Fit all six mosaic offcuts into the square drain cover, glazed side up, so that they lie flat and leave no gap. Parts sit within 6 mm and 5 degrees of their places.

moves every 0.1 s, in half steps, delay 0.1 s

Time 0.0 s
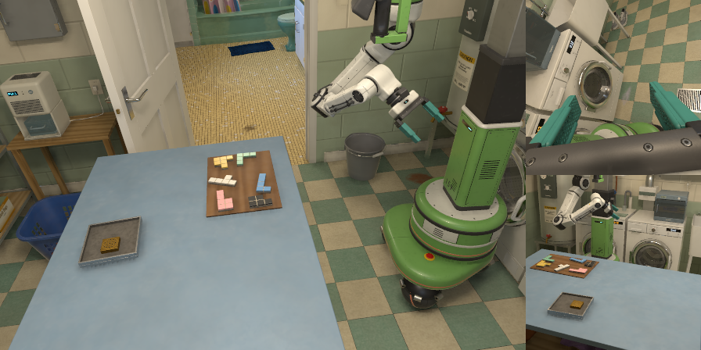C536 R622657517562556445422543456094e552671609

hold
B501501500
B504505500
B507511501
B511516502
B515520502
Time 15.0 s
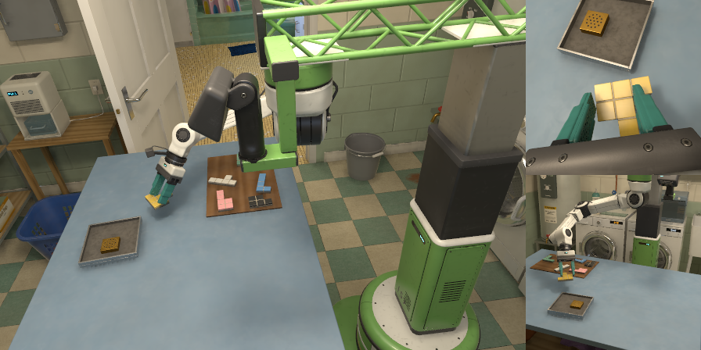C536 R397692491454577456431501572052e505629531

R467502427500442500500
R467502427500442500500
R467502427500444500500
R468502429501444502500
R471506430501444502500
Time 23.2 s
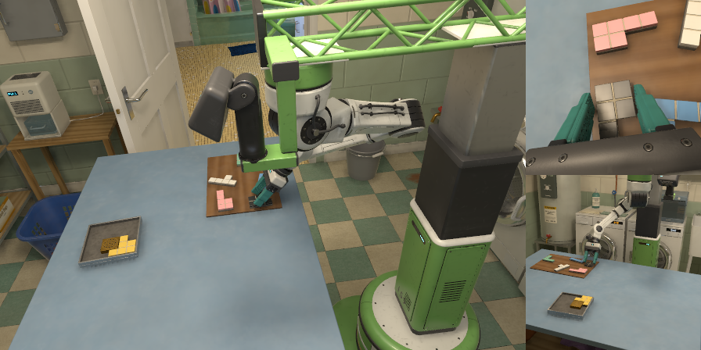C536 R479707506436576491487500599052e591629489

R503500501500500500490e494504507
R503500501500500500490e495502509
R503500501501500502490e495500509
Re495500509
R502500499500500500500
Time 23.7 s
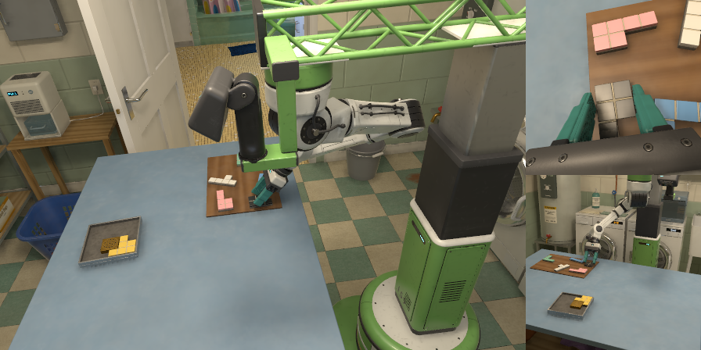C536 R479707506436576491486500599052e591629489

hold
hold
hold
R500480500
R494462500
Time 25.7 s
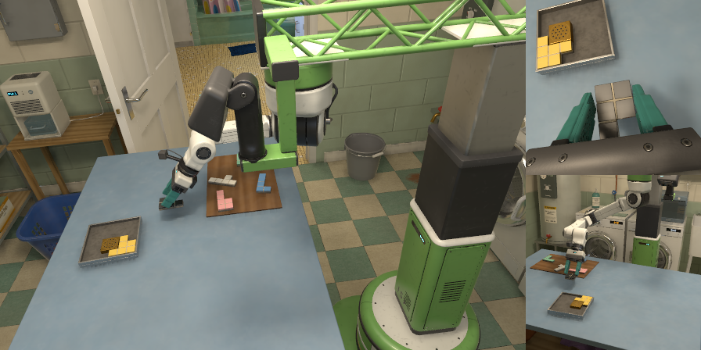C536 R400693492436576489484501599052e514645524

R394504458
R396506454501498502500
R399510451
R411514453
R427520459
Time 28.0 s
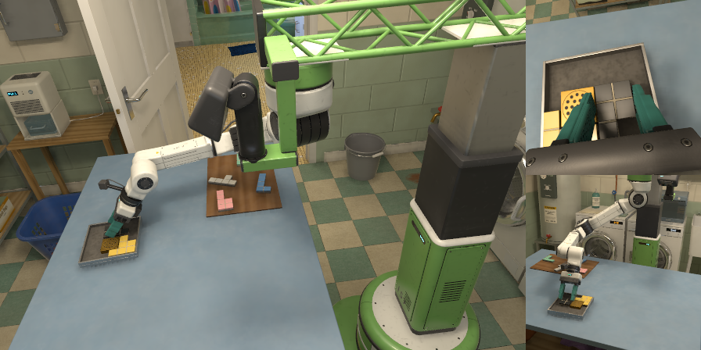C536 R363704475436576488481500598052e478649513

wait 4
R501496497
hold
hold
hold
R504498500500500500510
R504498500500500500506
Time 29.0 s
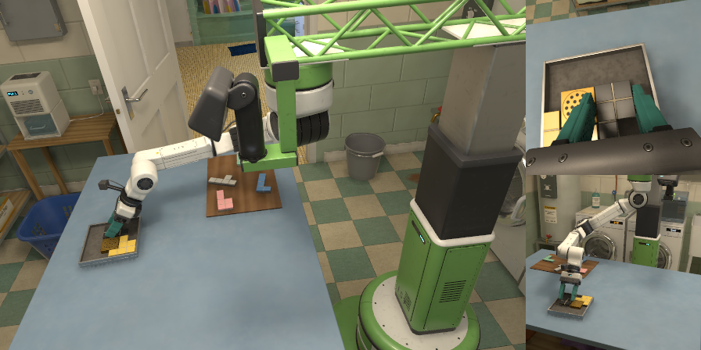C536 R363704474436576488481500598052e478649513

hold
hold
hold
R502500499
hold
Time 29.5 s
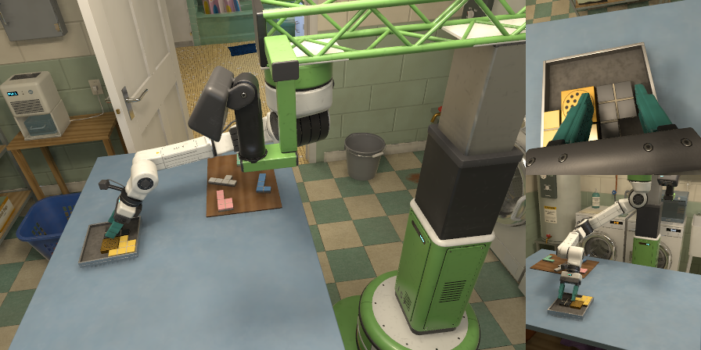C536 R363704474436576488481500598058e478649513

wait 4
R506478504500504500500
R515460511500510500480
R539456531500524500500
R561464548501540502500
R573472561501550502500
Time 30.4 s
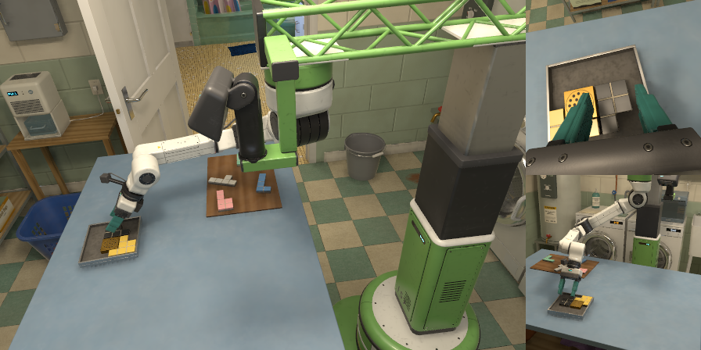C536 R368697479435576496494500600050e485649516

R579480565501552502500
R581486566501554502500
R581490566501556502500
R583494565500556500500
R584496567502554499500
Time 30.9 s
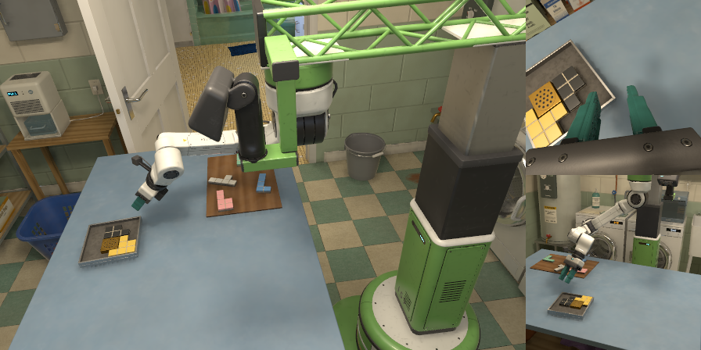C536 R389693495439575527541501591038e502657515

R586498566502554499500
R585500564502556499500e526496506
R584500562503556501500e514460533
R583500565503554501500e507444543
R585502564502554499500e507454532
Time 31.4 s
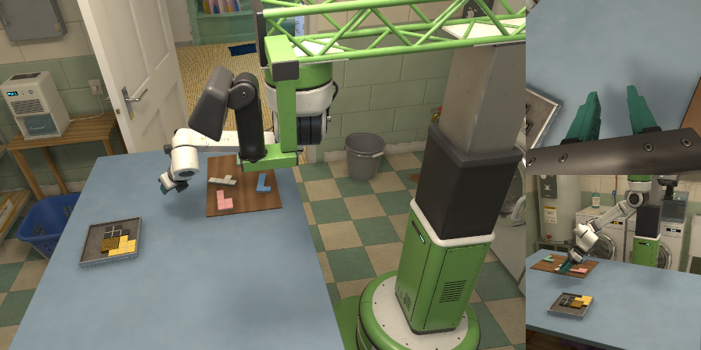C536 R410692512458573554579500561038e511653519

R587504563502556499500e507466523
R586506562502556499500e504460524
R586508562502554499500e499450529
R586508562501554497500e498442531
R586510562501554497500e496444528
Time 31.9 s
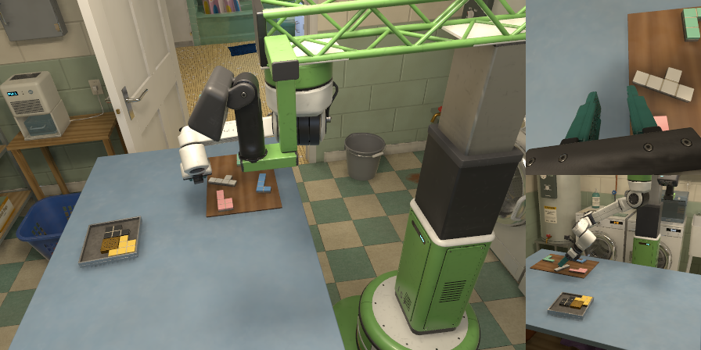C536 R433693529488572568599500517038e515641527

R583512559502552499500e496452521
R576516553502548499500e498462516
R561518542500540500500e493474509
R543520530500528500500e490482506
R524514516499514498500e488492503
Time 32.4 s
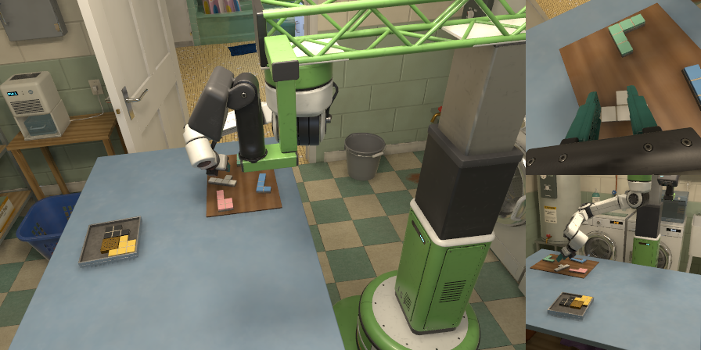C536 R451697542517572568597501475038e517631531

Re487498501
hold
R502500499500500500500
R502502499
R502516499e480500500
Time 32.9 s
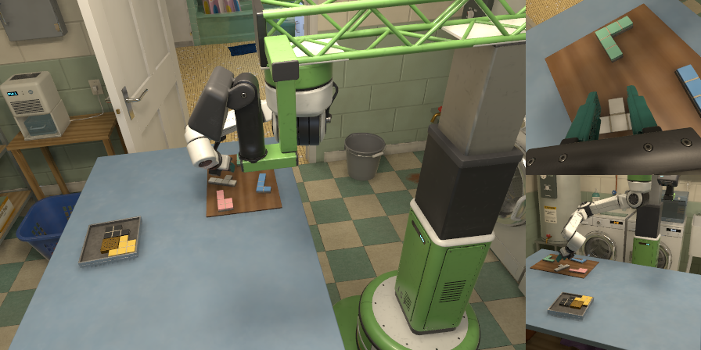C536 R453699543520572567596500471038e516630531

R500532500501500502500e472496501
R500536500e470494502
R502530499500500500462e474498500
R502518499e478498500
R502508499e481494501
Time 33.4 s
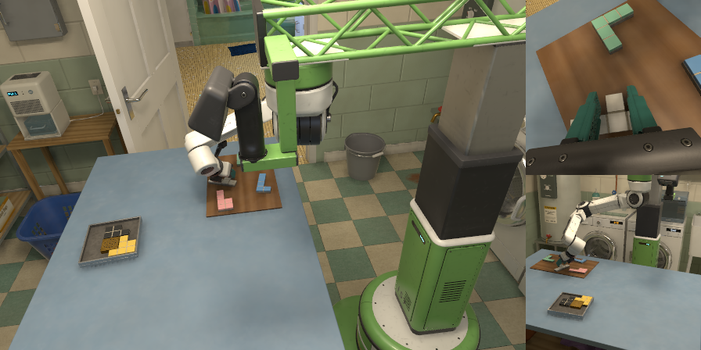C536 R453706543520571567596500471038e512628532

Re486494502
hold
hold
hold
hold
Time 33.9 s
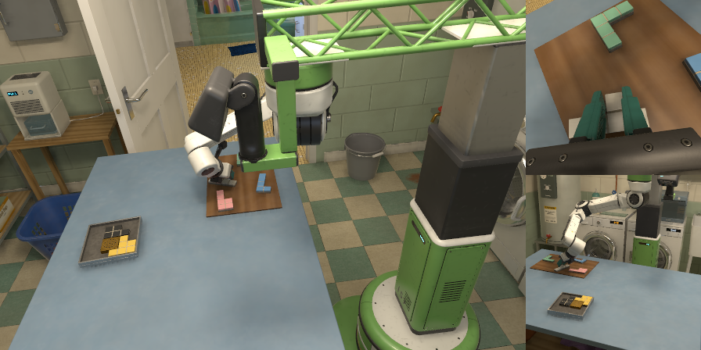C536 R453707543520571567596500471025e511627532

hold
R499478498e484482504
R491456493500494500500e480464508
R461452473500478500500
R428460452500460500500
R407470437500448500500
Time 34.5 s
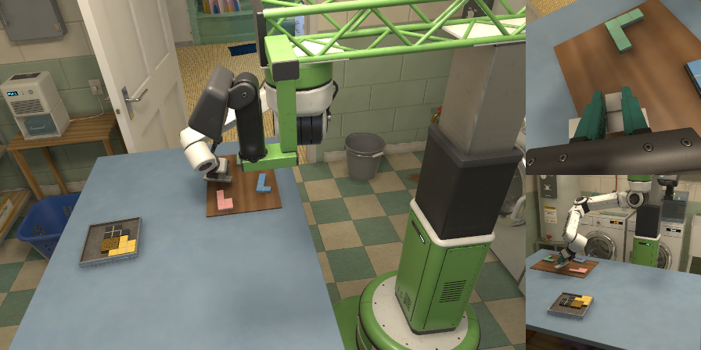C536 R444698538510571569599500486025e505620533

R402478430501444502500
R399484429501444502500
R399486429498444501500
R399488429498444501500
R401492429500444500500
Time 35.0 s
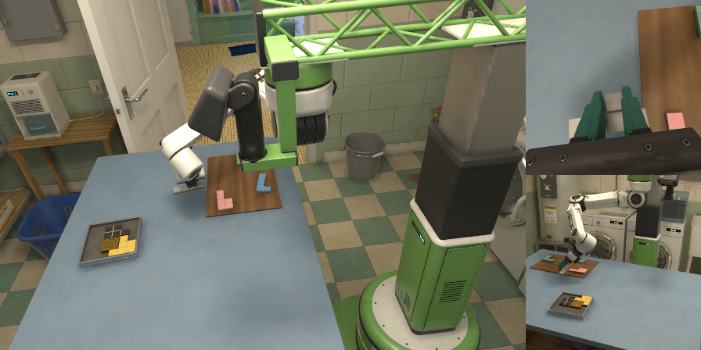C536 R420694521478572566595500531025e492615532

R401494429500444500500
R401494429500444500500e440484480
R401496429499442503500e442486476
R402498426498442501500e444486476
R403500428498444501500e446488475
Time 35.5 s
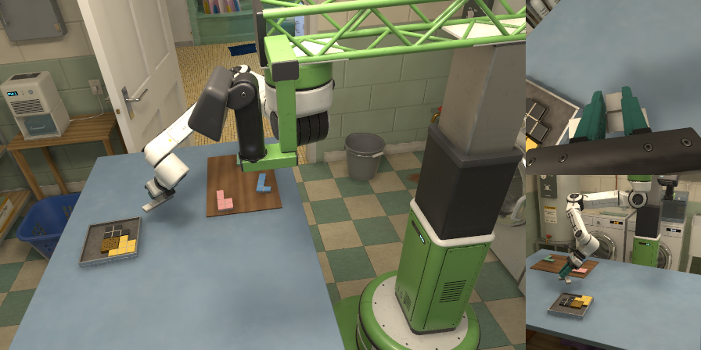C536 R393693502448571547567500574025e477611527

R401500429498444501500e445490471
R403502428500442500500e443492467
R403504428500442500500e439488463
R405508427498444501500e431482453
R405510429498444501500e421476440
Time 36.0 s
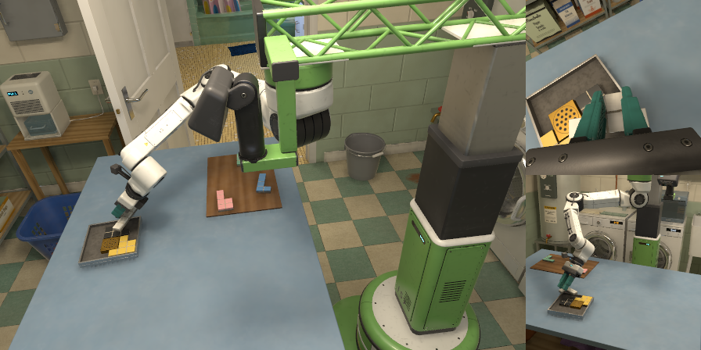C536 R364695481432572512516500599025e459606517

R414516434498448501500e420480432
R427518444498456501500e417474420
R450522462498470501500e434484430
R473520481499484503500
R492514497
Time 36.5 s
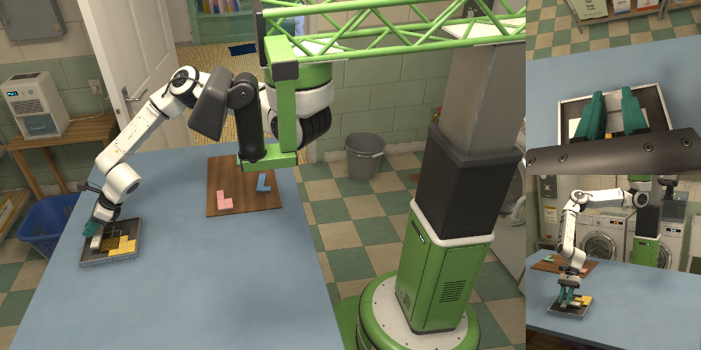C536 R347700468431572488483501598025e443602502

hold
R504500500500500500500
hold
hold
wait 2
R506500500
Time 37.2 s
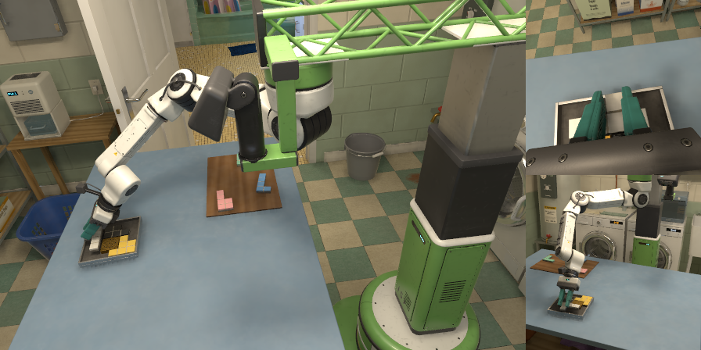C536 R346701468431572487482500598025e443602502

R508500499
hold
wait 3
R504498498501500502500
R504502498
R504508500
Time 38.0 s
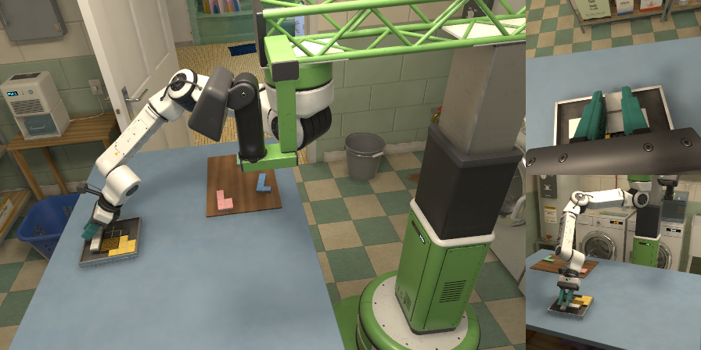C536 R346701468431571487482500598025e444603503

R504510500
R506510500
R506510498
R504510498
R504508498
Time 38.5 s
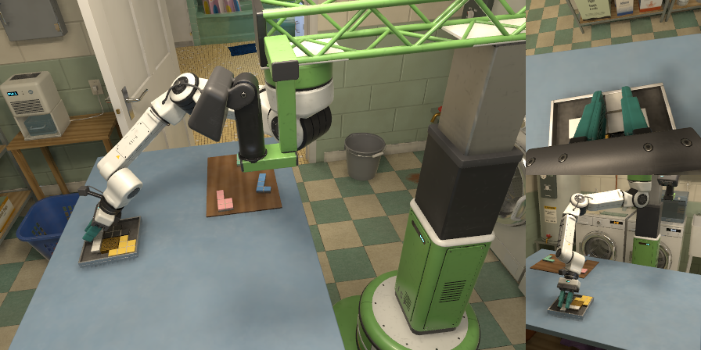C536 R346704468431571487482500598025e444606502

R506504498
hold
hold
R506500498500500500510
R506500498500500500507
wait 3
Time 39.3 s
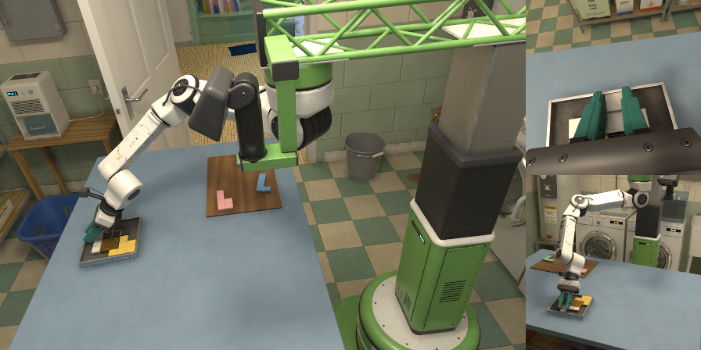C536 R346705468431571487482500598025e444607502

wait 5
R504498498
hold
hold
hold
R508478503500502500500
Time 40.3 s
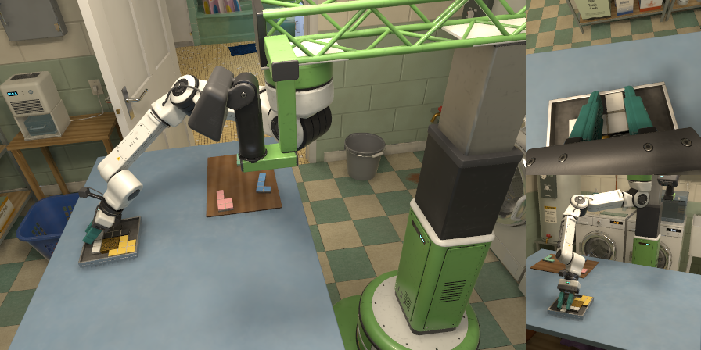C536 R346705468431571487482500598032e444607502

R518460512500506500506
R546456537500516500500
R572464563500528500500e573508571
R585470584501536502500e584516571
R591478588501540502500e587520563
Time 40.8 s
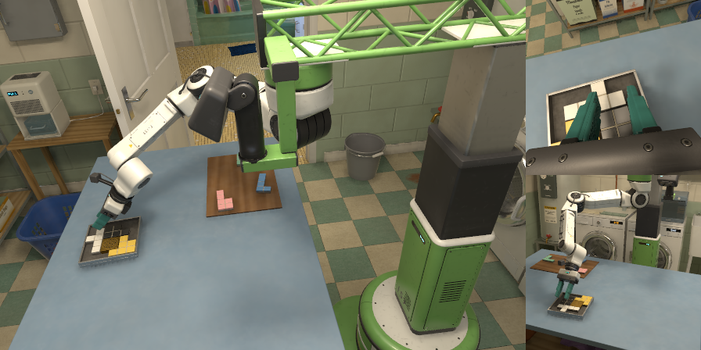C536 R357696478430571498497500600038e454605513

R595484593500542500500e585520553
R595490593500542500500e585516547
R597494592500542500500e578516537
R597494592500542500500e578514532
R597496594500542500500e579512528
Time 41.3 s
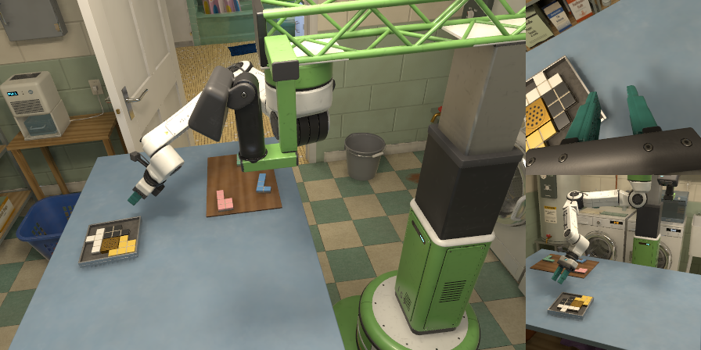C536 R384692504434571526537500593038e483609530

R597498594500542500500e574510521
R599500593500542500500e574512517
R599502593502540499500e571506514
R599502593502540499500e567506509
R599502593500542500500e565506505
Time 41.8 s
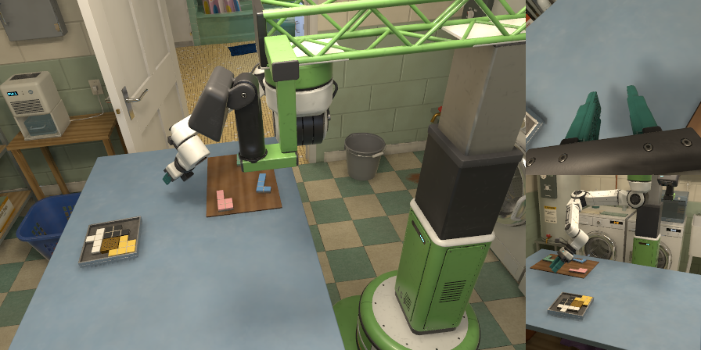C536 R410692529448571549568500573038e506610535

R599504591500542500500e564506504
R599504591500542500500e559502501
R599504591500542500500
R599506591502542499500
R600508590502540499500
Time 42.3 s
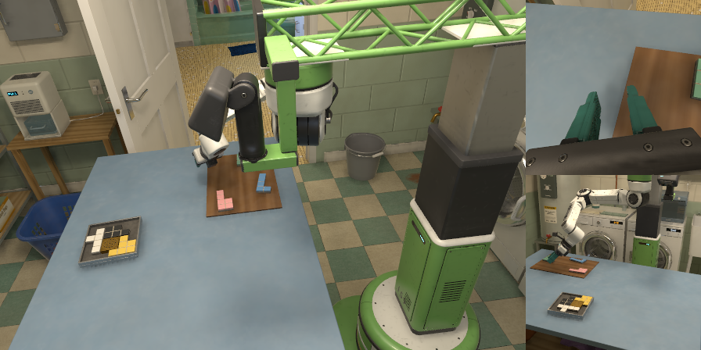C536 R433693550468571563589500545038e521610535

R600510589500540500500e541504494
R596510586500540500500
R587514579500536500500
R569520562500528500500
R551520544500520500500
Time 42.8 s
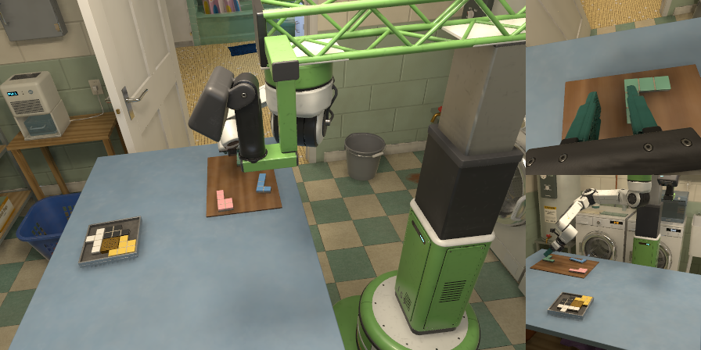C536 R459697574492570571599500510038e536612533

R528512521500512500500
R509504507
hold
hold
hold
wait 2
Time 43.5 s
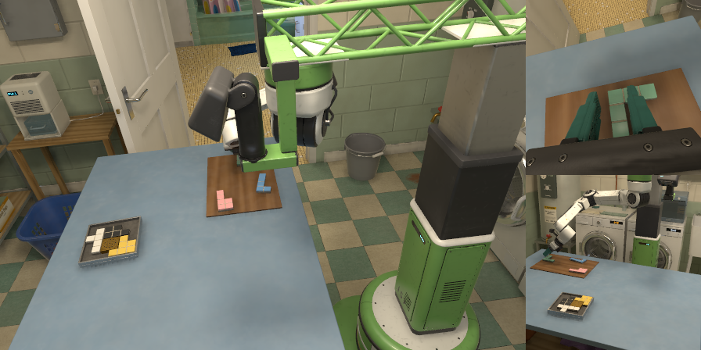C536 R462699577496570571600500505038e536614533

R500500500
hold
R501500502
hold
hold
R502516499
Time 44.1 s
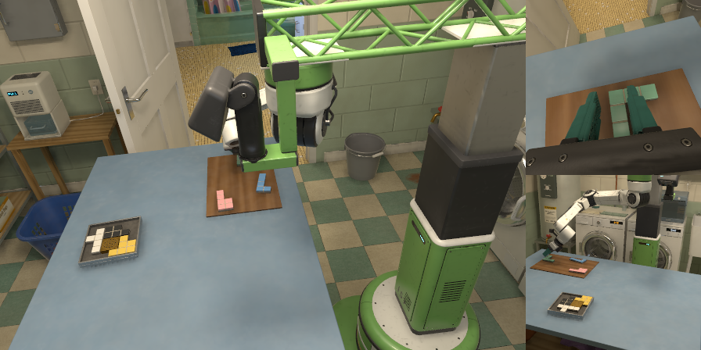C536 R462699577496570571600500505038e536614533

R504532498502500499500
R504536498
R502530499500500500462
R503518501
R502508499
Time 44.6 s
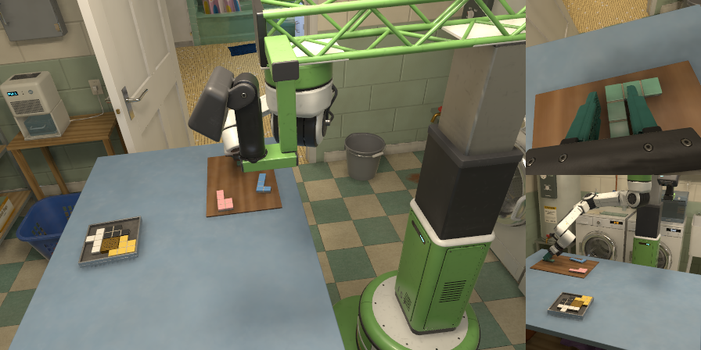C536 R462706577497570571600500505038e535619532

hold
hold
hold
hold
hold
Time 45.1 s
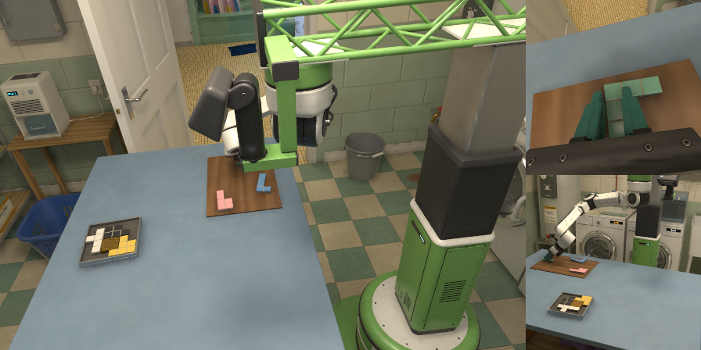C536 R462707577497570571600500505025e535619532

hold
R499478498500498500500
R494458490500494500500
R469454461500484500500e484468509
R440462429500474500500
R423472409500466500500
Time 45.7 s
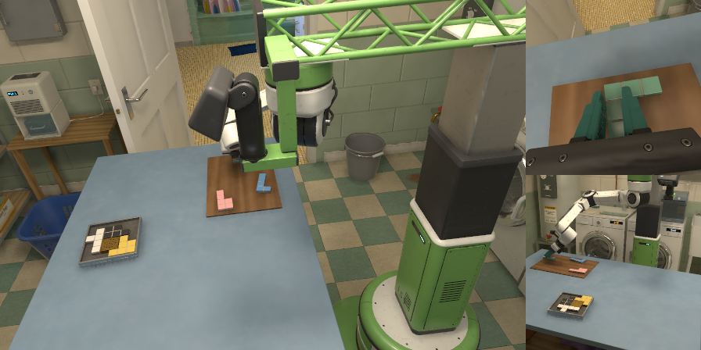C536 R455698569489570570599500516025e533613533

R417478405500462500500
R415484401500462500500
R415488399500462500500e436504507
R417490398501460502500e431502505
R417492398501460502500e425502503
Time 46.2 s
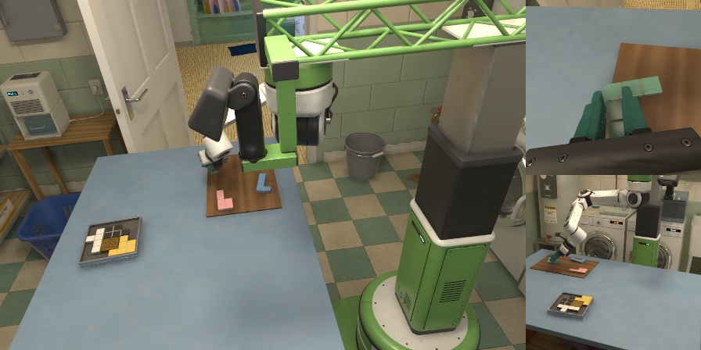C536 R432694543465570562587499549025e521612535

R417492398500460500500
R415494399500462500500
R417496398498460501500
R416496396498460501500e412508487
R417496398500460500500e410500486
